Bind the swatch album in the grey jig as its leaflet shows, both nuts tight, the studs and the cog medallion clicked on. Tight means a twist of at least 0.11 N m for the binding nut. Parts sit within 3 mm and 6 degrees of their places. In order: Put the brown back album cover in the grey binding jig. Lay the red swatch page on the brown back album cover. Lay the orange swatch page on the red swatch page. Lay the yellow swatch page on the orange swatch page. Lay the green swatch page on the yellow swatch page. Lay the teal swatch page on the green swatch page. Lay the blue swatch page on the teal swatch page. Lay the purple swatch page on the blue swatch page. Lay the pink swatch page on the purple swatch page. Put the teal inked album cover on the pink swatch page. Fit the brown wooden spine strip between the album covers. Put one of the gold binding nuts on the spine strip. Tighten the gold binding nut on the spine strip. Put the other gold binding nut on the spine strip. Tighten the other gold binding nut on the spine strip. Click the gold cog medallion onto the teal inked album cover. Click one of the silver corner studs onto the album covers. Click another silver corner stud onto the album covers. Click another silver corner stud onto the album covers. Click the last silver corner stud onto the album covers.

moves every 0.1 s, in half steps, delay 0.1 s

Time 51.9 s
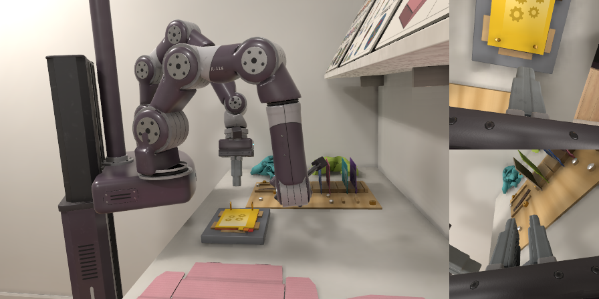C509 R546562494515522596581553475017e522483445 L507565498495597475402500520000e473454535

R558494606492496435500
R547502602494496445500
R535508595495496456500
R526512584496498468500
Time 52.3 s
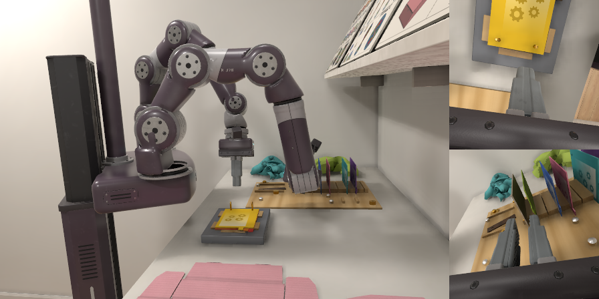C509 R557561514519520596596517478017e525485459 L507565498495597475402500520000e473454535

R516514568496500476500
R506508539
R501504514
hold
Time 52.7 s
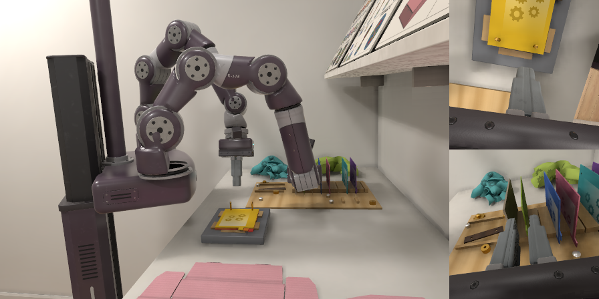C509 R562564528520518596598499479017e526489469 L507565498495597475402500520000e473454535

hold
hold
hold
R502504528
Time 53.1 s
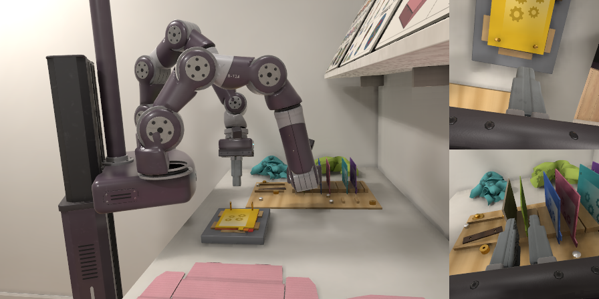C509 R562564528521518596598499479017e526490470 L507565498495597475402500520000e473454535

R509510555
R512512567
R511512561
R505508541
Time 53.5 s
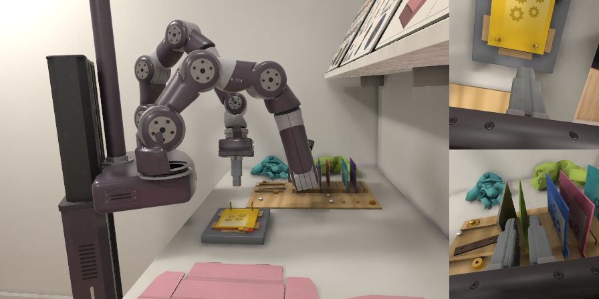C509 R564566539521518596598499479017e526492476 L507565498495597475402500520000e473454535

R500502518
hold
hold
hold
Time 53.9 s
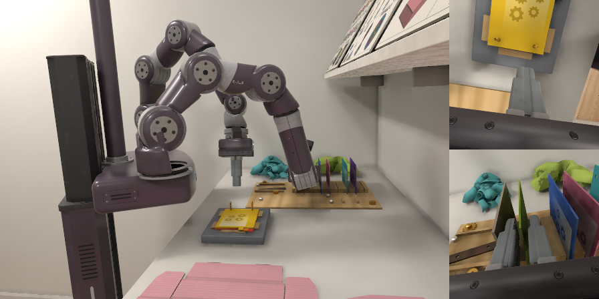C509 R565567543521518596598499479017e526494480 L507565498495597475402500520000e473454535

R499498502501500498483
hold
R497498500500500500500
R498498499
hold
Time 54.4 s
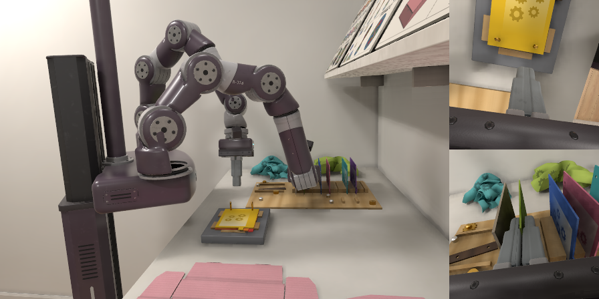C509 R565567543521517596598499479006e526494480 L507565498495597475402500520000e473454535

hold
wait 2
R497476495
R494458482
R487462447
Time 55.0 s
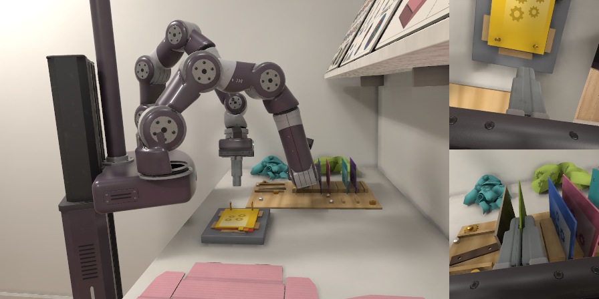C509 R565564542521518596598499479006e526492479 L507565498495597475402500520000e473454535

R481480411
R476490386
R475492380
R472494378502498501500
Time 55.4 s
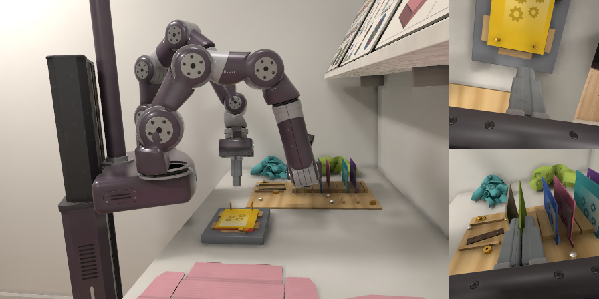C509 R560560519522518596598499478006e524486463 L507565498495597475402500520000e473454535

R468496379502498507500
R460498388504500527500
R453502400507502548500
R447506414510502566500
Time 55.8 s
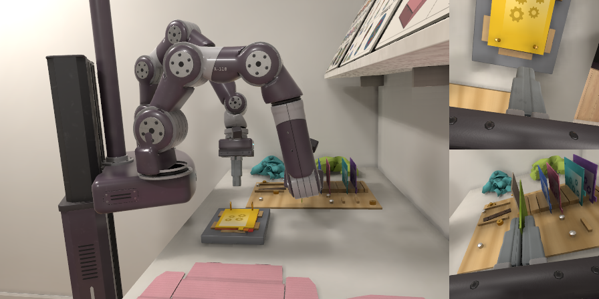C509 R554560497520519596597512477006e522485449 L507565498495597475402500520000e473454535

R445508428512502576500
R446508437513502578500
R443508437511502580500
R445508435511502580500
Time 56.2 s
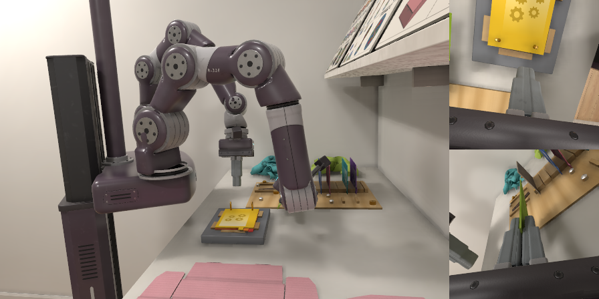C509 R543562481513519597575563478006e519485434 L507565498495597475402500520000e473454535

R445508435513502578500
R445508435511502580500
R444508440511502577500
R429510456508500565500
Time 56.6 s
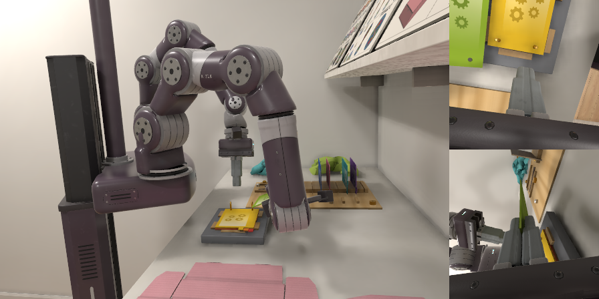C509 R531564467506516599527595483006e515489422 L507565498495597475402500520000e473454535

R416512476507500548500
R420510498504500527500
R434508513
R454508514
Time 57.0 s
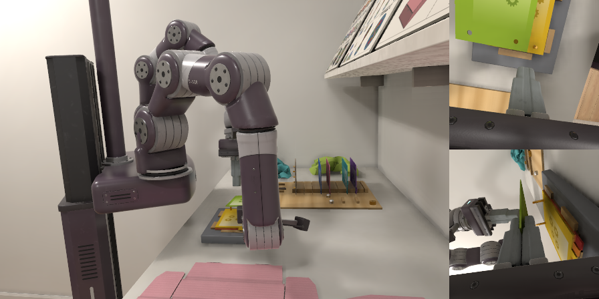C509 R514567463503512599498599488006e507492411 L507564498495597475402500520000e473454535

R471508510
R484506507
R492506504
hold
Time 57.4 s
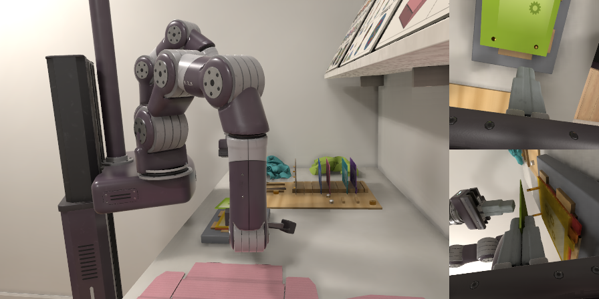C509 R510568464502512599498599488006e505493410 L507564498495597475402500520000e473454535

hold
hold
R497504503
R497510503
R497512503
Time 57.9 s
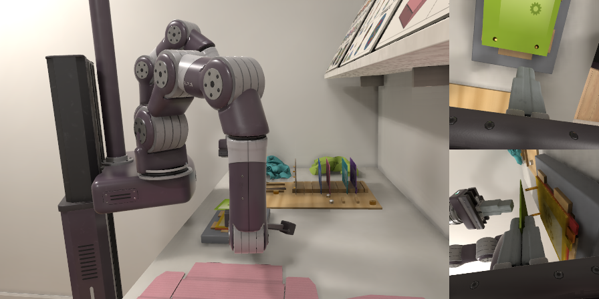C509 R510570464502512599498599488006e506495410 L507564498495597475402500520000e473454535

R499510502
hold
hold
hold
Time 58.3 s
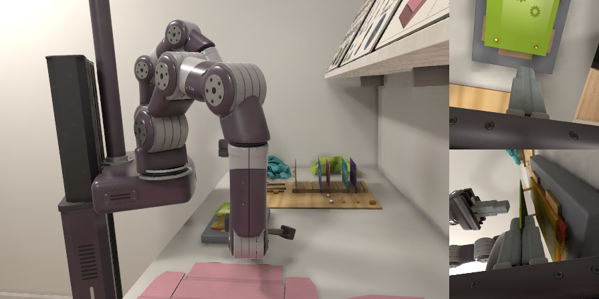C509 R510572464502512599498599488006e506497410 L507564498495597475402500520000e473454535

R497506503493500502500
R497514503487500503500
R497512503487500503500
R499504502493500502515
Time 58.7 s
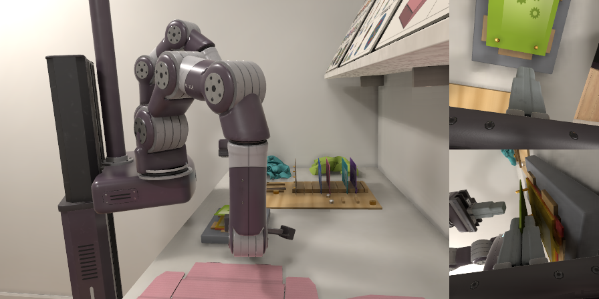C509 R510574464502518598497598482006e506495410 L507565498495597475402500520000e473454535

R499500502497500500506
hold
hold
hold
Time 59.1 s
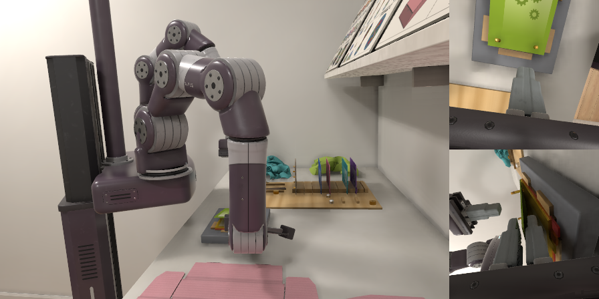C509 R510574464502520598496598480012e506494411 L507565498495597475402500520000e473454535

hold
R494494476
R491488451
R499480442
R515474448
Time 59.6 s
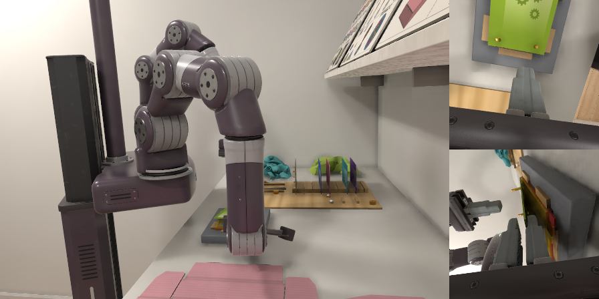C509 R509573459502520598496598480012e503494408 L507565498495597475402500520000e473454535

R550468471499498492500
R584466503500498479500
R597476540497496463500
R599486565494496451500
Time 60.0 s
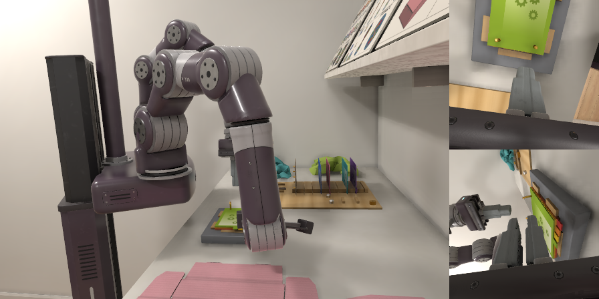C509 R519567453503520598503598480012e506489410 L507564498495597475402500520000e473454535

R600490576495498444500
R601492579495498441505
R599492578494498442500
R601492579495498441500
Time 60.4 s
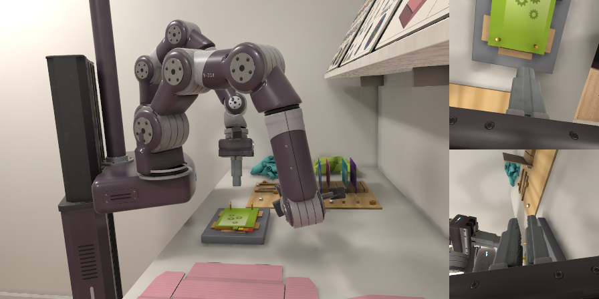C509 R541564468506522597541588477017e518487424 L507565498495597475402500520000e473454535

R599492578495498441500
R599492578494498442500
R601490579494498442500
R601490579495498441500
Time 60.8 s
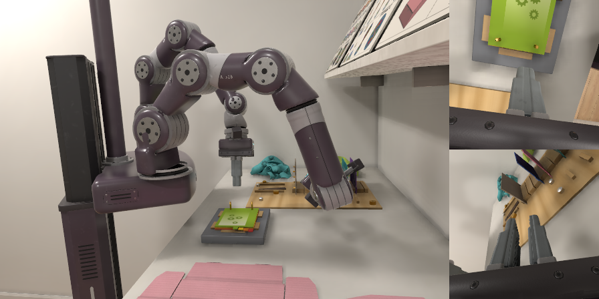C509 R565562487512522597577559476017e528490442 L507565498495597475402500520000e473454535

R598492579495498441500
R594494584495498444500
R579500590496498449500
R563508592495498456500
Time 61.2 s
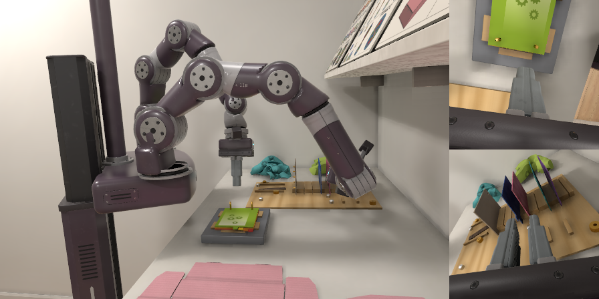C509 R584561502517520597594526478017e533496452 L507565498495597475402500520000e473454535

R543512586496500465500
R525514573498502475500
R509508542499502486500
R503502515
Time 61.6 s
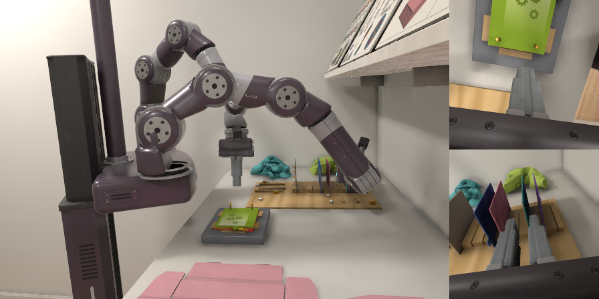C509 R594563521520517597598500480017e536504464 L507565498495597475402500520000e473454535

hold
hold
R504504529
R511510556
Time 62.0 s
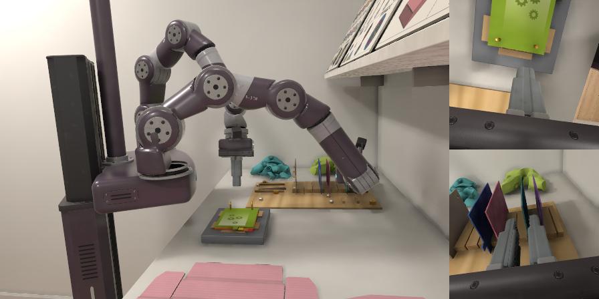C509 R595564521520517596598499480017e536504464 L507565498495597475402500520000e473454535

R513512568497502500500
R511512564
R507506542
R501502517
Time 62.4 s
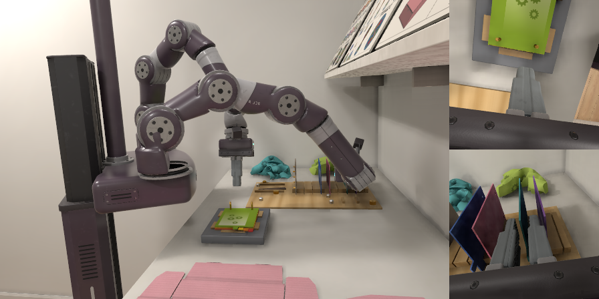C509 R598566534520518596598499479017e537508472 L507565498495597475402500520000e473454535

hold
R499498502
hold
R499498502500500500483
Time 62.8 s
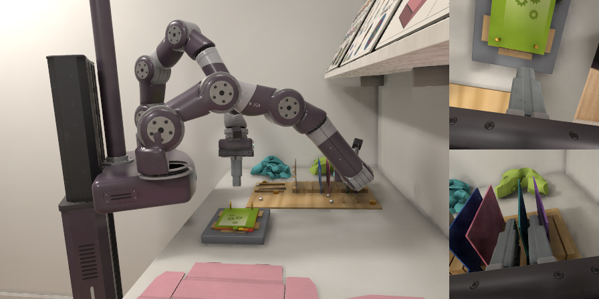C509 R598567536521518596598499479017e537509473 L507565498495597475402500520000e473454535

hold
hold
hold
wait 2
R497474495
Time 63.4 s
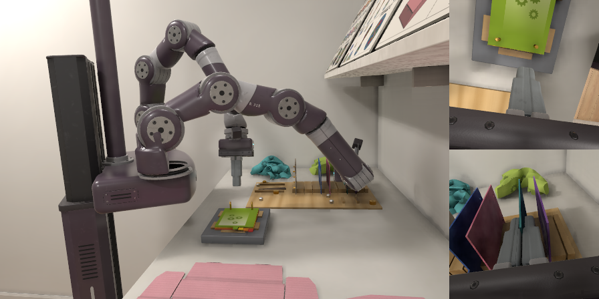C509 R598567536521518596598499479006e537509473 L507565498495597475402500520000e473454535

R494456482
R487462444
R479480407e499466445 Le499500502
R474490384
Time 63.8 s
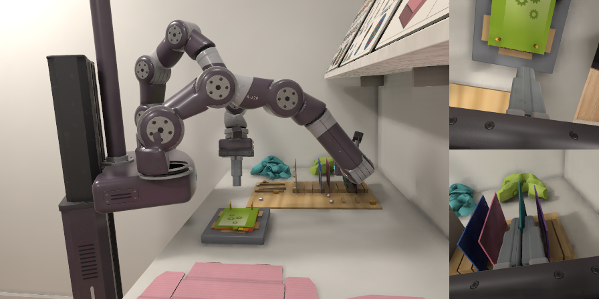C509 R597561531522518596598499478006e535502470 L507565498495597475402500520000e473454535

R471492376
R468494374502498501500
R463496380504498508500
R442498394505500528500
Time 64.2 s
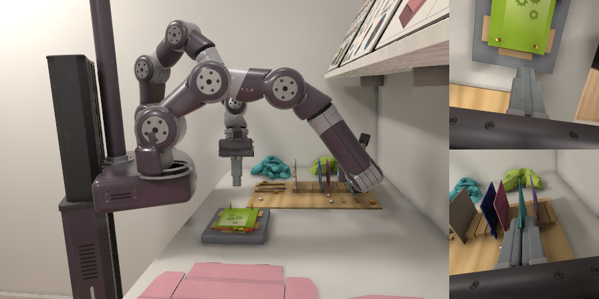C509 R591559505522518596598499478006e534497454 L507565498495597475402500520000e473454535

R415504408507502550500
R399506428510502566500
R388506440511500574500
R383508446511500580500
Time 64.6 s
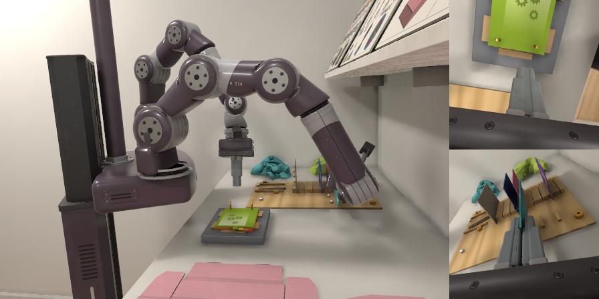C509 R576560484518519596592531476006e529493440 L507565498495597475402500520000e473454535

R382508448513502581500
R382508448514502583500
R383506446514500583500
R385506448513500581500
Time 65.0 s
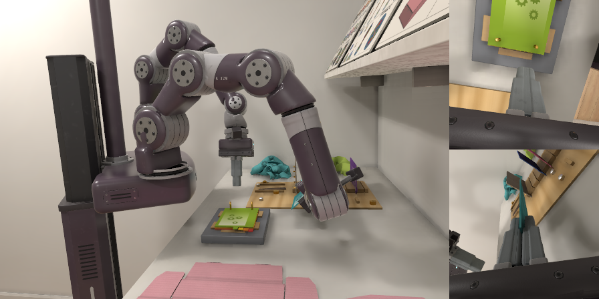C509 R549563471509518598552583480006e520490425 L507565498495597475402500520000e473454535

R384506452513500578500
R384508468510500563500
R388512487507500545500
R407510505504498524500
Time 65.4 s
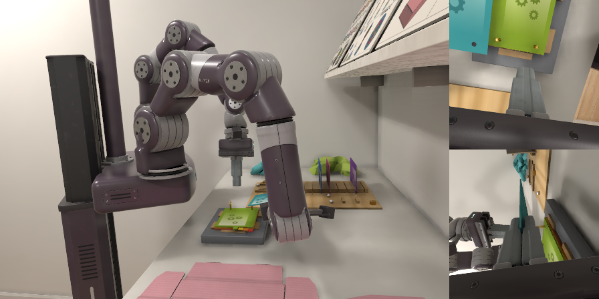C509 R527565462504513599508599487006e512491416 L507565498495597475402500520000e473454535

R427508515
R452508514
R470506511
R484506507
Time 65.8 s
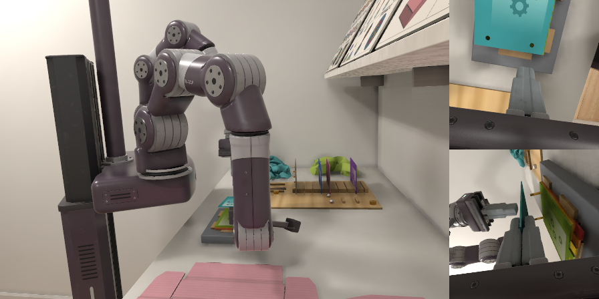C509 R511568464503512599498599488006e505493411 L507564498495597475402500520000e473454535

R492506504
hold
R496500502
hold
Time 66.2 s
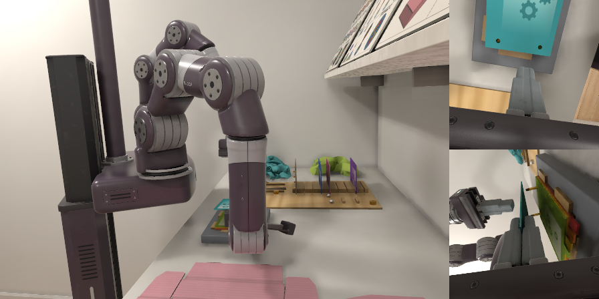C509 R510569464502512599498599488006e505494410 L507565498495597475402500520000e473454535

hold
R500498500500502500500
R500498500500504500500
R500498500500504500500
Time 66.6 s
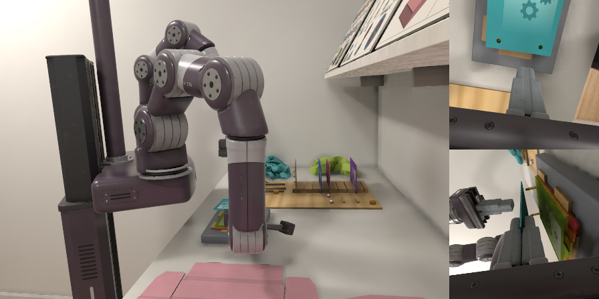C509 R510569464503512599498599488006e505494410 L507564498495597475402500520000e473454535

hold
R499498502500502500500
hold
hold
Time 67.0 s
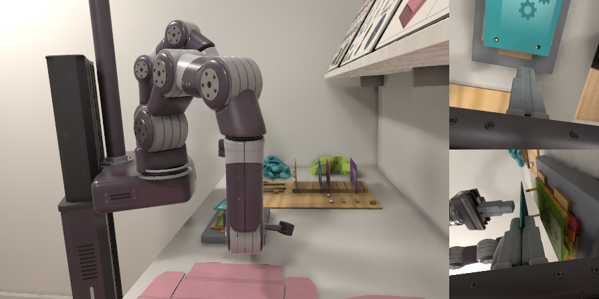C509 R510569464505512599497599488006e504494410 L507564498495597475402500520000e473454535

hold
R499504502
R499510502
R499512502
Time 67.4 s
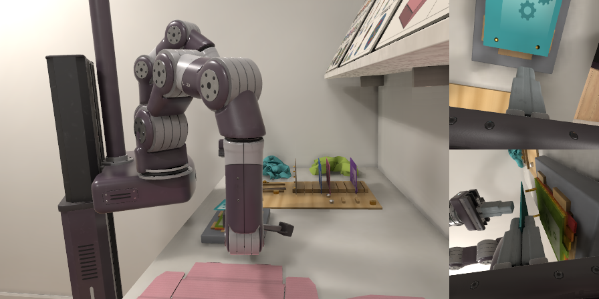C509 R510570464505512599497599488006e504494409 L507564498495597475402500520000e473454535

R500508500
R499504502
hold
hold
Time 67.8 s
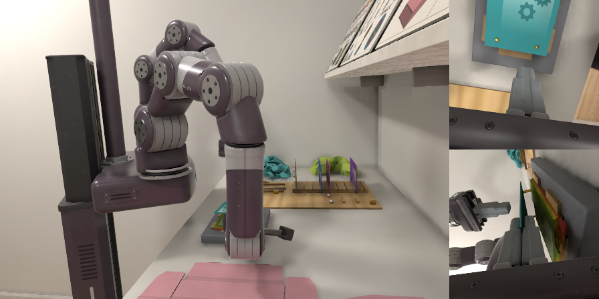C509 R510571464505512599497599488006e504497409 L507564498495597475402500520000e473454535

hold
R500504503492500501500
R500510503485500503500
R497508503487500503500
R497502503494500500515
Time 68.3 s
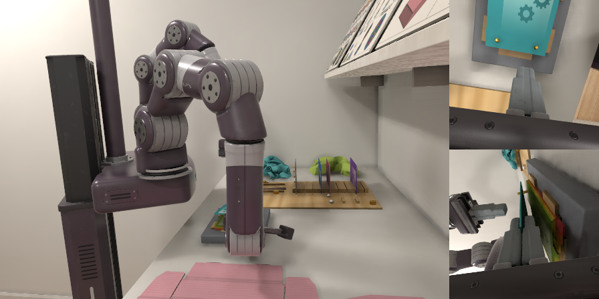C509 R510573464505517598497598483006e504495410 L507565498495597475402500520000e473454535

R499498502497500500506
hold
hold
hold
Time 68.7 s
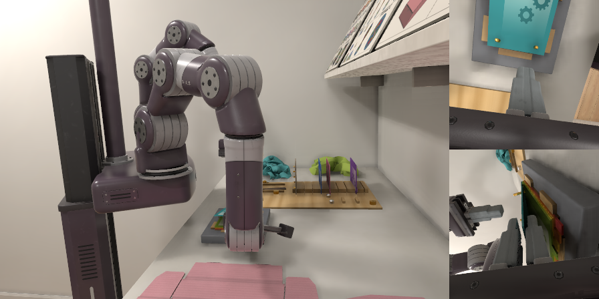C509 R510573464505520598496598480012e504493410 L507564498495597475402500520000e473454535

hold
R494494476
R491488451
R502478442
R523472451500498497500
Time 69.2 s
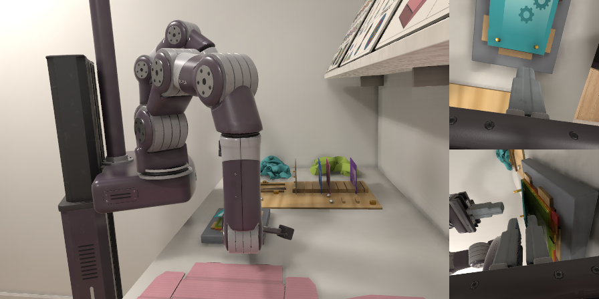C509 R509572459505520598496598480012e502492408 L507564498495597475402500520000e473454535

R555468481499498486500
R581468518498496472500
R590476560495496454500
R587486586493496440500
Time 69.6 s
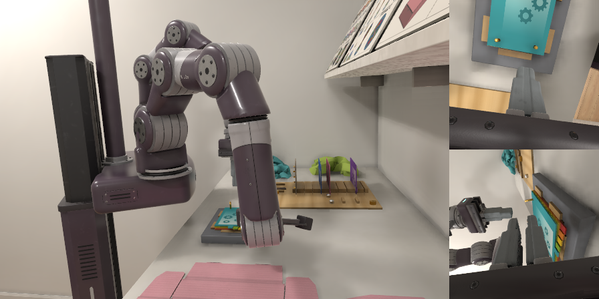C509 R520566454505521598506597479012e505488411 L507564498495597475402500520000e473454535

R582490595494496435500
R584490596493496434505
R586492596493496434500
R585492595493496434500
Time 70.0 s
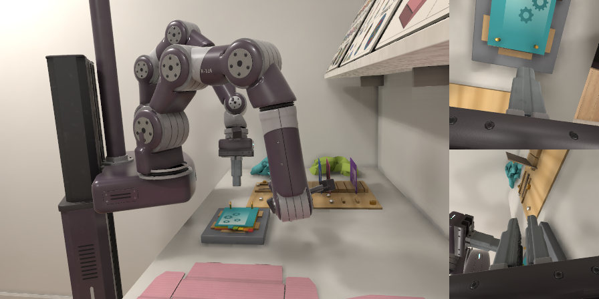C509 R539563474510522597550583476013e517485428 L507565498495597475402500520000e473454535

R584490596491496433500
R582490598491496433500
R582492598493496434500
R578494600493496437500
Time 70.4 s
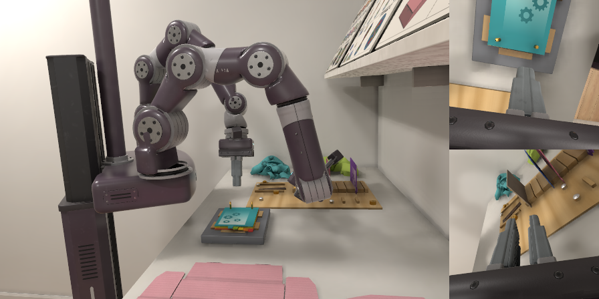C509 R557562494515522596584549476017e524486445 L507565498495597475402500520000e473454535

R565500599492496444500
R551506598495498454500
R536512588496500465500
R522514570498500475500
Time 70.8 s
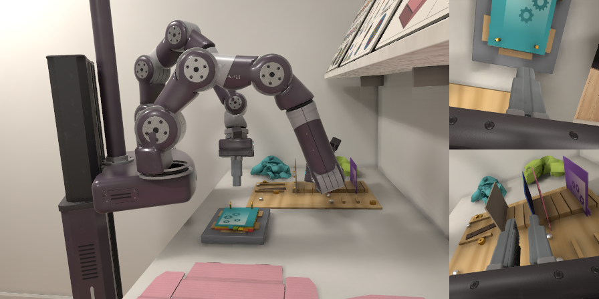C509 R572562516519519596597511479017e528491460 L507565498495597475402500520000e473454535

R509510542
R500502516500502494500
hold
R499498502
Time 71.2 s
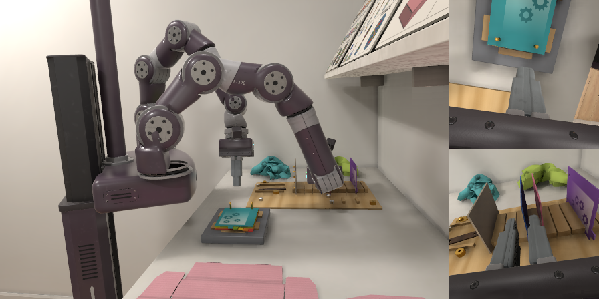C509 R575564525521518596598499479017e529494467 L507565498495597475402500520000e473454535

R500500506
R505504528
R509510552
R511512564
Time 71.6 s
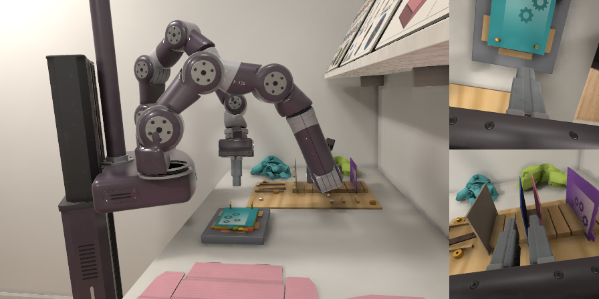C509 R576564529521518596598499479017e530496471 L507565498495597475402500520000e473454535

R513510563
R507506542
R501502517
R499498504
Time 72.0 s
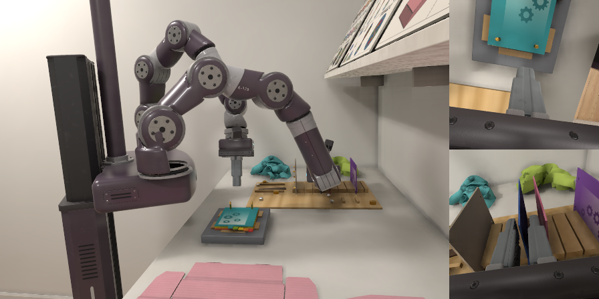C509 R578567540521518596598499479017e530499476 L507565498495597475402500520000e473454535

hold
hold
R499498502500500500483
hold
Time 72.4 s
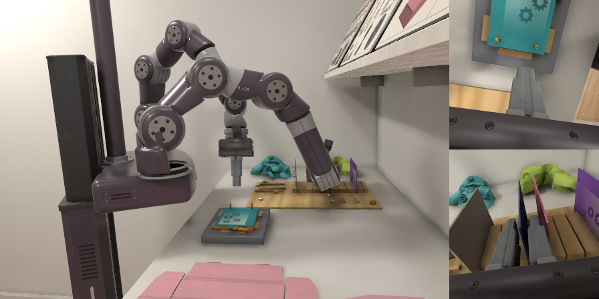C509 R578567540521518596598499479017e530499476 L507565498495597475402500520000e473454535

hold
R498498499
hold
hold
R498476493e501476496 Le499500502
